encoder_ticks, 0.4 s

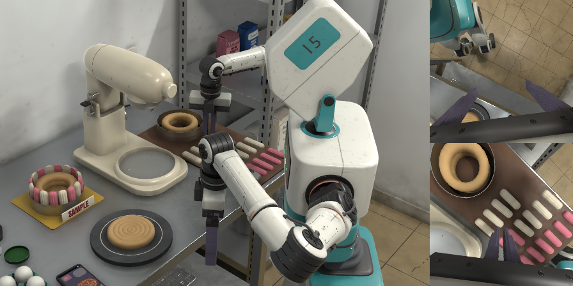R joints 130 77 -122 117 -79 92 -49, 371 -366 79, 0 1 -100, -100 5 0, 9. L joints 139 64 -107 122 -58 102 -122, 325 274 202, 0 0 -100, 0 100 0, 128. Torso joints 350. Camera 288 1427 1204, 3 -84 -54, -100 -6 3
3522,2922,662,3383,1150,3094,1495,9,3628,2778,830,3431,1388,3212,657,128,350

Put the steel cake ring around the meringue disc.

3511,2939,650,3183,1115,3114,1565,10,3628,2777,830,3430,1387,3213,657,128,350
